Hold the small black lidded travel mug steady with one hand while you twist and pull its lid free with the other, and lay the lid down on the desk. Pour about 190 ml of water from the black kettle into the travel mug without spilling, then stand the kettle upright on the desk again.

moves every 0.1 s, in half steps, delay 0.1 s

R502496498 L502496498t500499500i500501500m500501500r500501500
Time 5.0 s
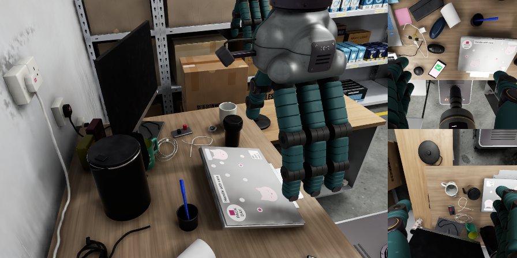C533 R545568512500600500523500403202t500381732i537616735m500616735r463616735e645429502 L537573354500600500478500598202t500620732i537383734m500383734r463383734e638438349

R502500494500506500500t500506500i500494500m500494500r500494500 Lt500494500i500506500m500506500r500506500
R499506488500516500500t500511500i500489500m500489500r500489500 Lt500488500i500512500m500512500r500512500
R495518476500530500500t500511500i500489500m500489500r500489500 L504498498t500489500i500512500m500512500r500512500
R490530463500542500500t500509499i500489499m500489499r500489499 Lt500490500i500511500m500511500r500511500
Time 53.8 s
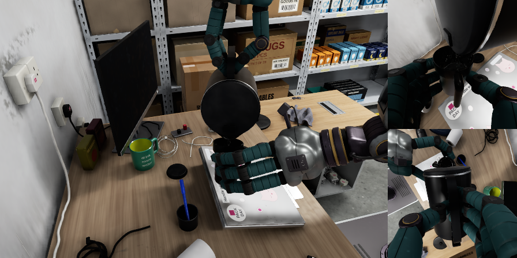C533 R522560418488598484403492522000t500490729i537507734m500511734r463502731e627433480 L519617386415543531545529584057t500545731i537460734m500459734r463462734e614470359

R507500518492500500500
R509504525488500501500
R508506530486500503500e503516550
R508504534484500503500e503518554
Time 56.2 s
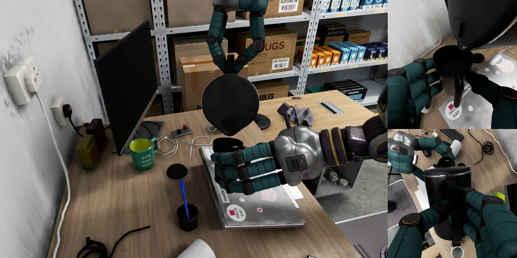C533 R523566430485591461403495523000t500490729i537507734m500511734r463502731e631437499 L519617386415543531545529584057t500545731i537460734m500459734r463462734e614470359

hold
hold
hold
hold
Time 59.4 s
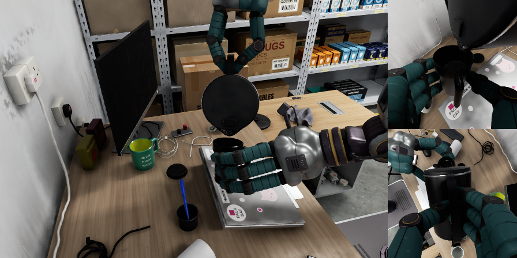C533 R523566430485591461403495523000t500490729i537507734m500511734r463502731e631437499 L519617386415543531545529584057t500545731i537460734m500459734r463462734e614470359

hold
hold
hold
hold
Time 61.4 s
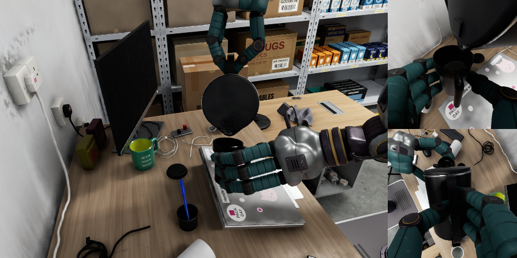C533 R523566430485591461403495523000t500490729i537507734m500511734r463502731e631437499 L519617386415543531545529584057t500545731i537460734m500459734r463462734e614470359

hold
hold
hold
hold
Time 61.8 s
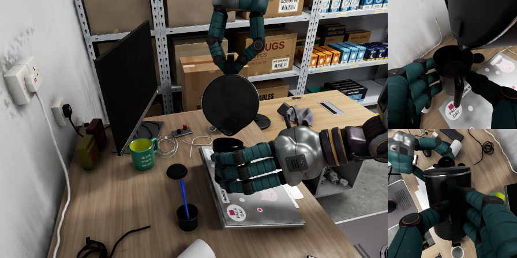C533 R523566430485591461403495523000t500490729i537507734m500511734r463502731e631437499 L519617386415543531545529584057t500545731i537460734m500459734r463462734e614470359

hold
hold
hold
hold
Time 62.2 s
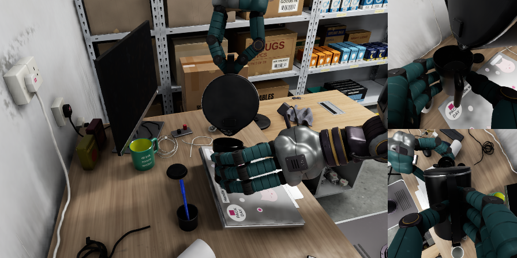C533 R523566430485591461403495523000t500490729i537507734m500511734r463502731e631437499 L519617386415543531545529584057t500545731i537460734m500459734r463462734e614470359

hold
R504488496504500500500
R505486490508500500500
R503482486510500499500
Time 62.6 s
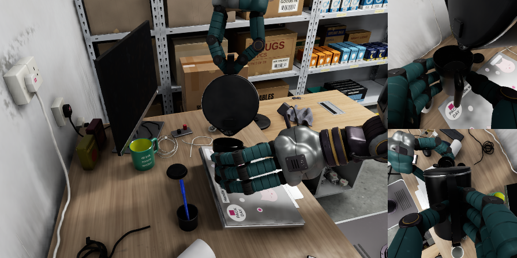C533 R523566430485591461403494523000t500490729i537507734m500511734r463502731e631437499 L519617386415543531545529584057t500545731i537460734m500459734r463462734e614470359

R503480484512500499500
R503480482514500499500
R503480478514500499500
R501478478514500499500 L504494498
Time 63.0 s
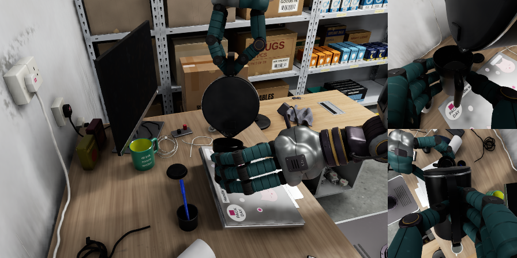C533 R523564427486594468403494523000t500490729i537507734m500511734r463502731e630435494 L519617386415543531545529584057t500545731i537460734m500459734r463462734e614470359

R501478480514500499500
R501478482514500501500
R503480482512500501500
R503480482512500501500
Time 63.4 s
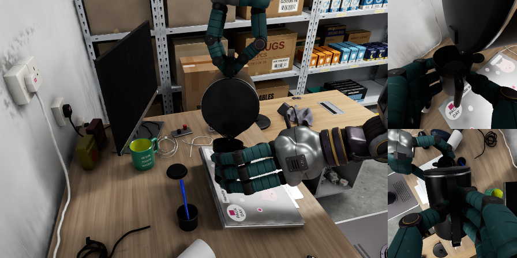C533 R523562423487596476403493523000t500490729i537507734m500511734r463502731e628434488 L519617386415543531545529584057t500545731i537460734m500459734r463462734e614470359

R503480486512500499500
R503480484510500499500
R501482484510500499500
R503484484510500499500
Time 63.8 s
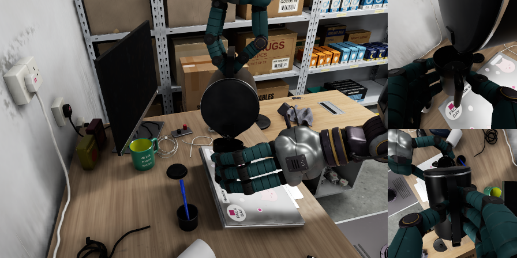C533 R522560420488598482403492522000t500490729i537507734m500511734r463502731e627434483 L519617386415543531545529584057t500545731i537460734m500459734r463462734e614470359

R503484486510500501500
R505484490508500500500
R504484492508500500500
hold
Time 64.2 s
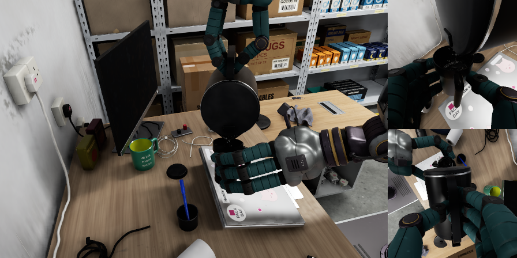C533 R522559418489598486403492522000t500490729i537507734m500511734r463502731e625434480 L519617386415543531545529584057t500545731i537460734m500459734r463462734e614470359

R504488498502498500500
R506494504500500500500
R507496512496500500500
R507498518492500502500
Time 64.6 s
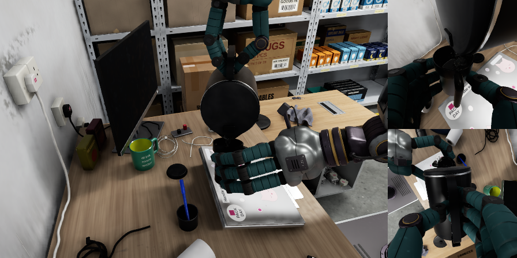C533 R522560418488598485403492522000t500490729i537507734m500511734r463502731e625434480 L519617386415543531545529584057t500545731i537460734m500459734r463462734e614470359

R506502528488500501500
R508504530486500501500
R508506534484500501500
R508502532484500503500
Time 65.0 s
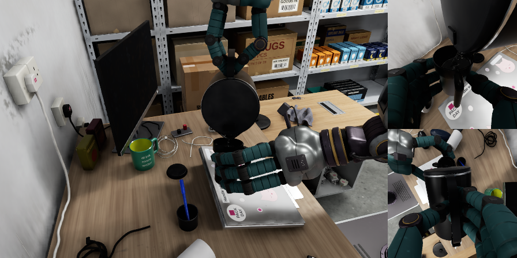C533 R523562423487596474403493523000t500490729i537507734m500511734r463502731e628434487 L519617386415543531545529584057t500545731i537460734m500459734r463462734e614470359

R508502528486500501500
R507498520490500499500
R505496514494500500500
R506494508
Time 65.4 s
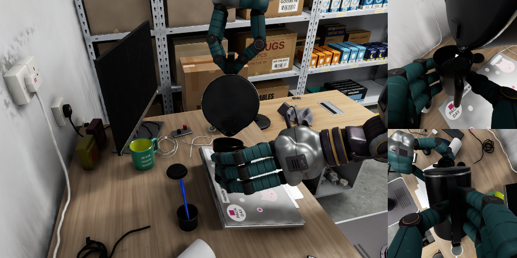C533 R523564428486592464403494523000t500490729i537507734m500511734r463502731e631435496 L519617386415543531545529584057t500545731i537460734m500459734r463462734e614470359

hold
hold
hold
hold
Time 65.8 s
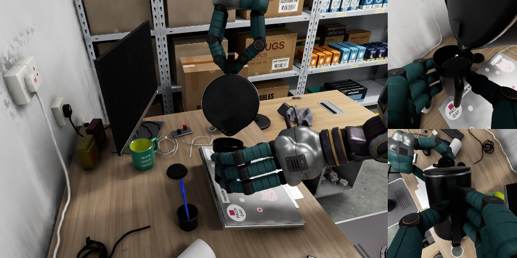C533 R523565429485592463403494523000t500490729i537507734m500511734r463502731e631436497 L519617386415543531545529584057t500545731i537460734m500459734r463462734e614470359

hold
R504490500
hold
hold
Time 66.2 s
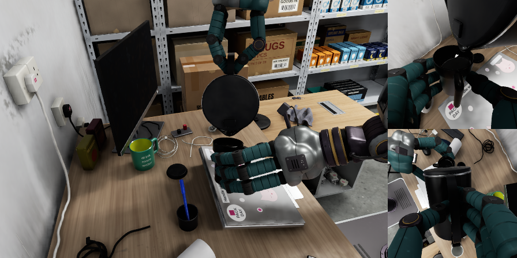C533 R523565429485592463403494523000t500490729i537507734m500511734r463502731e631436497 L519617386415543531545529584057t500545731i537460734m500459734r463462734e614470359

R504488500
hold
hold
hold
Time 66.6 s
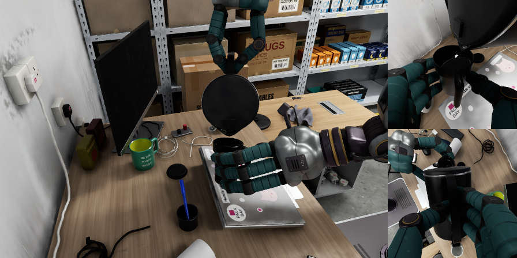C533 R523565429485592463403494523000t500490729i537507734m500511734r463502731e631436497 L519617386415543531545529584057t500545731i537460734m500459734r463462734e614470359

hold
R506492504498500500500
R505496510494500500500
R507502524488500501500i500488495r500482489
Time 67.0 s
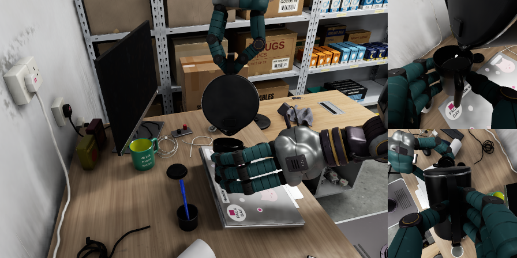C533 R524565430486591462403494524000t500490729i537507734m500511734r463502731e631436498 L519617386415543531545529584057t500545731i537460734m500459734r463462734e614470359

R508506534484500503500
R511512551476500503500e503532556
R515516561470500502500e501538558
R514516577466502502500e499544562
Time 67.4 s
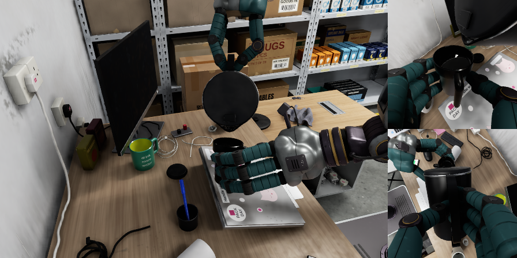C533 R525568437484584449403496524000t500490729i537508734m500511734r463501730e633439507 L519617386415543531545529584057t500545731i537460734m500459734r463462734e614470359

R513514585464502504500e497550564
R507514585462502506500e492568574
R500518578462504506500e486588581
R486522567464506506500i500486493r500484491e482602583
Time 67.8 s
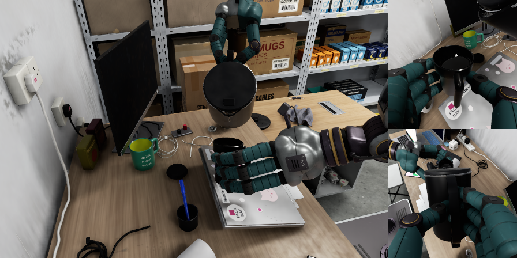C533 R526573453481567428403499525000t500490729i537508735m500511734r463501730e635449521 L519617386415543531545529584057t500545731i537460734m500459734r463462734e614470359

R475526559464510506500e478612577 L502494498502500500500
R463528546464512508500e476622571 L504496500506500500500
R456530540463516510500e478630567 L504496500508500498500
R448530531463518510500e479636559 L504496502510500499500
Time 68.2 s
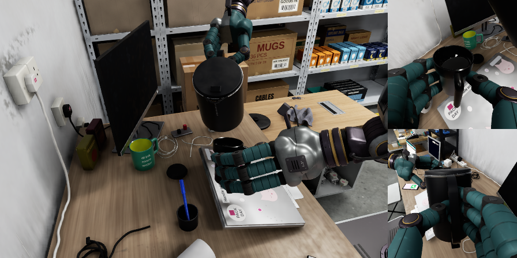C533 R518579465474545415405502531000t500490728i537509735m500511734r463501730e633470537 L519617387415542532545527585057t500545731i537460734m500459734r463462734e614470358

R445532525465520510500e477640549 L504494502510502501500
R438532505465520510500e472646535 L506496504510502501500
R431532484467522510500e469646522 L504496502512500499500
R428528452472520508500r500486492e466626504 L504496504512500499500
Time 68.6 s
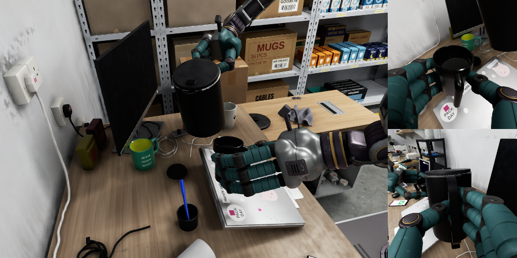C533 R505587470461522410409505541000t500490728i537509735m500511734r463500729e629496546 L519617388415541535546521587057t500545731i537460734m500459734r463462734e614471354

R430520428480520507500e464604490 L502496502512500499500e493510490
R435512408488518507500e463580482 L504498502512502499500
R441508405492516506500e463572474 L504496502512502501500e495512490
R445508403492516504500e462570470 L504494502512500501500e493518478
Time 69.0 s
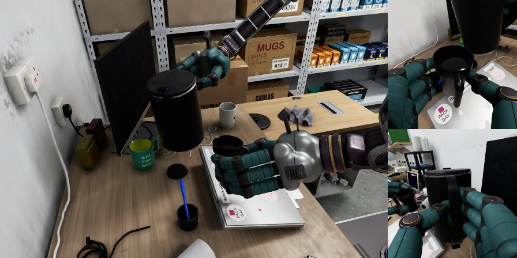C533 R489593456451510414414506550000t500490728i537509735m500511734r463500729e622515545 L519618389416539538546512588057t500545731i537460734m500459734r463462734e613473351

R445508405490516503500i500484492r500486493e460574466 L504494506510500501500e495510484
R443506403490514505500e458580460 L504496504510500499500e495516480
R443508403492514506500e458586454 L506498504510502499500e497510488
R445510403492514506500e459590452 L504496502510500501500
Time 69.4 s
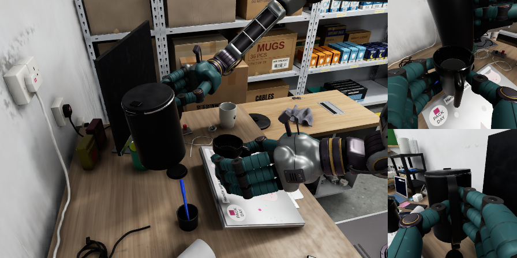C533 R477597440444507418418507557000t500490728i537509735m500511734r463500729e615527539 L519617390416537540546506589057t500545731i537460734m500459734r463462734e612476347

R449512407492512506500e461590446 L504494502508500500500
R454526417492512506500e463596438 L504496502506500500500e497514484
R462538428492510504500e467598438
R477556449492508504500e475598441 L506496498502502500500
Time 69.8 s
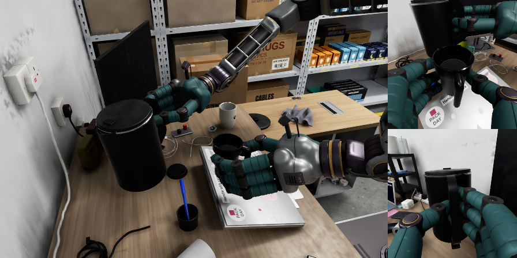C533 R463604421437503422423507563000t500490728i537509735m500511734r463500729e607541529 L519618391416535542545501589057t500545731i537460734m500459734r463462734e611477345

R490560467494506504500e481588445 L504492500
R501566484e487580451
R507564488i500483491r500487493e488574453
R506562492e490566455
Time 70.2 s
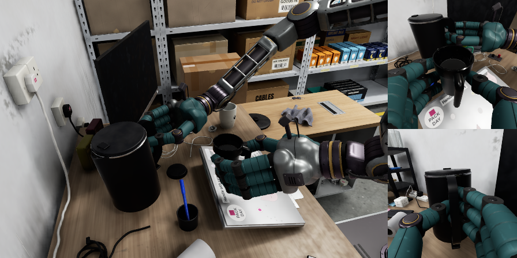C533 R460619416435501424424507565000t500490728i537509735m500511734r463500729e604555520 L519618391417534543546500589057t500545731i537460734m500459734r463462734e611478344

R506552494496502500500e490558459
R506532494498504498500e494540472
R508512496498504498500e495524484
R508504498e495516490 L504494498
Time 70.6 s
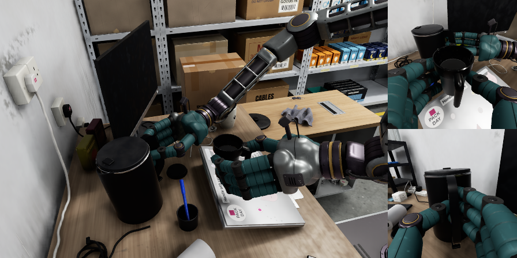C533 R460630415434502425425508566000t500490728i537509735m500511734r463501730e604564514 L519618391417534543546500589057t500545731i537460734m500459734r463462734e611478344

R506506498500502498500e493514490
R502504496e493510488
R502500496502502496500e491506487
Re493504490
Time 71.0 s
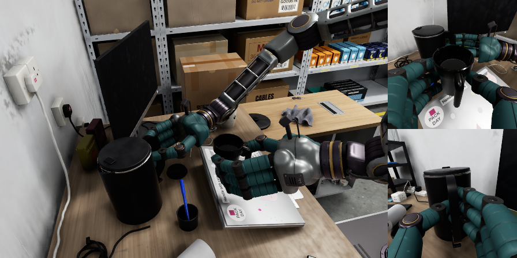C533 R461631415434501425426509566000t500490728i537507734m500511734r463502730e604565514 L520618391417534543546500589057t500545731i537460734m500459734r463462734e611478344

hold
R504498498502500498500 L504496498
hold
hold
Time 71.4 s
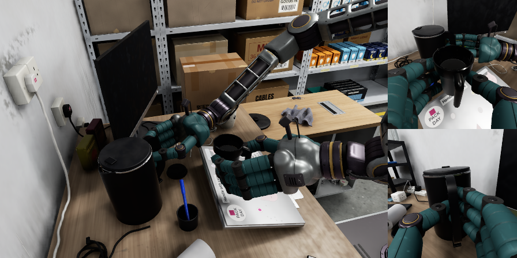C533 R461632415434502425426509566000t500490728i537507734m500511734r463502731e605565515 L520618391417534543546500589057t500545731i537460734m500459734r463462734e611478344

R500500498500500498500t500521490i500489495m500484494r500488494
R500502498t500507497i500496498m500494498r500496498
R502502498504502496500t500499500i500501500m500501500r500501500
R504502498508502496500
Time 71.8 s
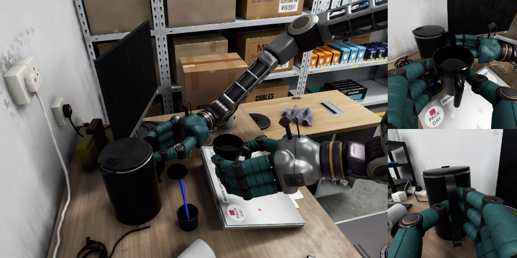C533 R461632415434501425425509566000t500489728i537507734m500512734r463503731e604566513 L519618391417534543546500589057t500545731i537460734m500459734r463462734e611478344

R504504500512500497500t500498500i500502500m500502500r500502500
R504506502516500497500t500497500i500503500m500502500r500502500
R504504502518500497500t500493501i500508500m500506500r500508500
R504498500516500499500t500484502i500519500m500511500r500519501
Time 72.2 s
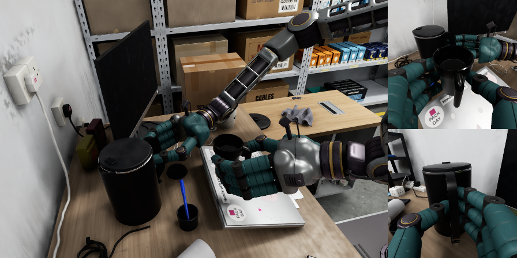C533 R461634415434508426426505567000t500486729i537510734m500514735r463507732e604563515 L519618391417534543546500589057t500545731i537460734m500459734r463462734e611478344

R504492498514498499500t500477502i500526500m500516500r500528501
R502490498512498499500t500477502i500523501m500518500r500526502
R502492498510498499500t500479501i500518501m500519500r500521502
R502494498508500500500t500481501i500515501m500519500r500517501
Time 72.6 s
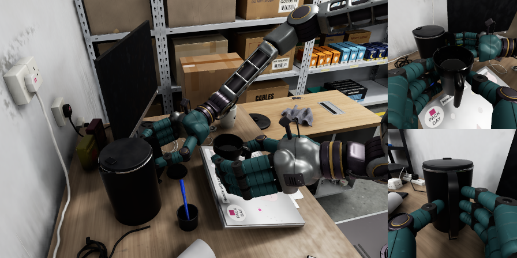C533 R461634416434515426425499567040t500464731i537535734m500532735r463534733e604558517 L520618391417534543546500589057t500545731i537460734m500459734r463462734e611478344

R504494496506500500500t500481500i500516500m500519500r500517501
R504496498t500480500i500518500m500518500r500517500
R506490502t500486500m500513500r500513500
R510486507502500498500t500493500i500508500m500508500
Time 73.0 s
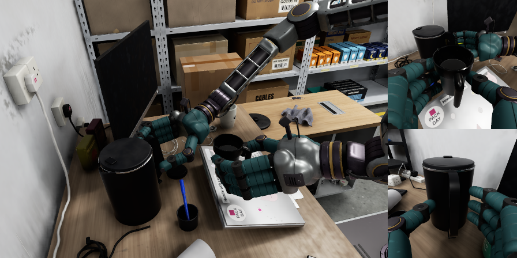C533 R461634416434518427425497567084t500442732i537554734m500554735r463554734e604556518 L520618391417534543546500589057t500545731i537460734m500459734r463462734e611478344

R517478513r500504500
R523468521502500496500
R530462530504502494500
R534454532504502492500
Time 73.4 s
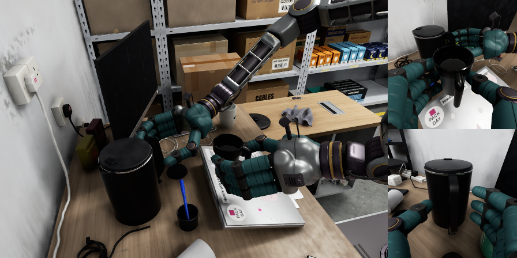C533 R465630419434520428426497567093t500438732i537559734m500559735r463559734e606552523 L519618391417534543546500589057t500545731i537460734m500459734r463462734e611478344

R538448534507502490500e512422539
R538440530507502486500e514406537
R539430516511504481500e509390526
R538422502515506475500
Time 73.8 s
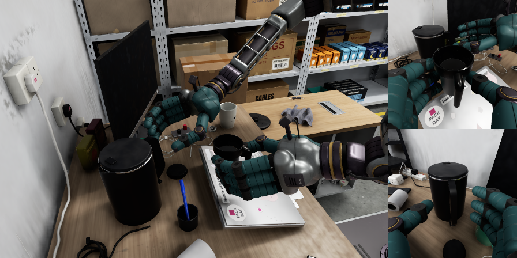C533 R472620426433530432429500570093t500438732i537559734m500559735r463560734e612539535 L520618391417534543546500589057t500545731i537460734m500459734r463462734e611478343

R535424486519508473500
R529434478519508473500
R523450473515506477500
R515460477511504483500
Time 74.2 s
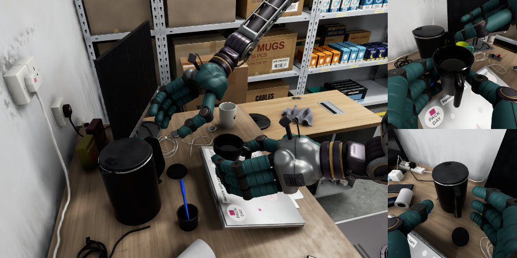C533 R478606425436550442434504575094t500438732i537559734m500559735r463560734e615516538 L520618391417534544546500589057t500545731i537460734m500459734r463462734e611478343

R515472483509502484500
R515474485509502486500
R515464485511502489500e471350376
R521474483511504487500e475360366
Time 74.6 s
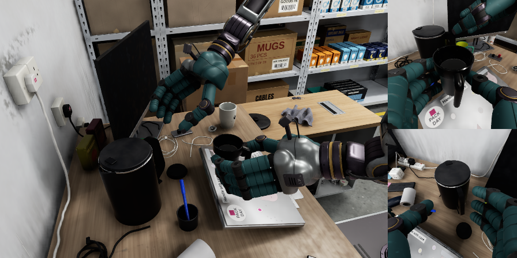C533 R480602423440560446437507577094t500438732i537559734m500559735r463560734e609489525 L519618391417534543546500589057t500545731i537460734m500459734r463462734e611478343

R517472483511504487500e481378363
R515476483511504489500e485398365
R517478487511504489500e491410365
R515474485511504489500e495424372
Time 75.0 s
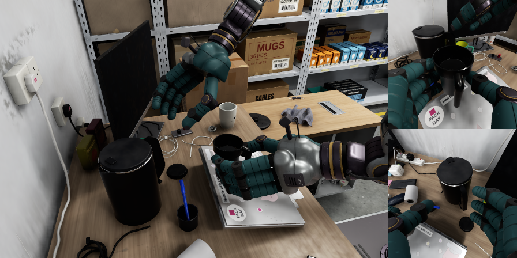C533 R483597421444566450439507579094t500438732i537559734m500559735r463560734e607466503 L520618391417534543546500589057t500545731i537460734m500459734r463462734e611478343

R517476485511504487500e497434374
R517478481511504487500e499444374
R519482479513504487500e503452374
R519482477513506485500e505462378
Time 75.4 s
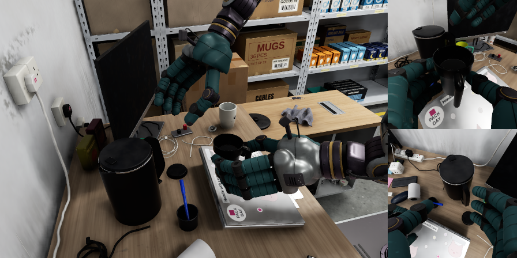C533 R486592418448574456443509582094t500438732i537559734m500559735r463560734e609451482 L519618391417534543546500589057t500545731i537460734m500459734r463462734e611478343

R521480477513506485500e506468384
R523480475515504485500e508474382
R528482471515504483500e511480378
R532484468515506481500e511488378
